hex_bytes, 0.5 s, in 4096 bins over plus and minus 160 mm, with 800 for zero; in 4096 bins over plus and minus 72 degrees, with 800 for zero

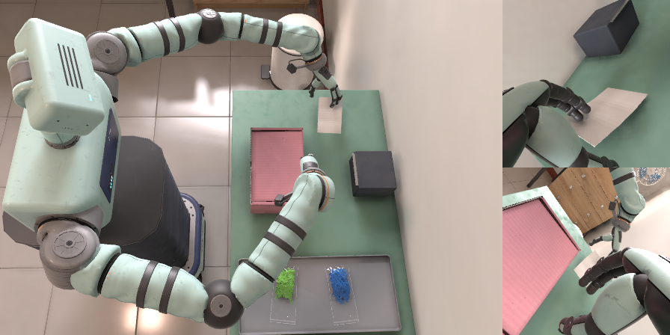R 155 964 368, 17 99 3, 1 -3 100, 40, tips 13 13 104, 18 65 105, 4 66 105. L 237 1101 684, -4 97 -22, -85 8 52, 60, tips 13 -3 105, 18 -75 105, 3 -76 105. Camera 1152, 1 93 38, 100 -1 0

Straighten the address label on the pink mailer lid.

800801800800800800811800800800800800800800800800897A1E88780E7F77CF42C800800800800800800800800800
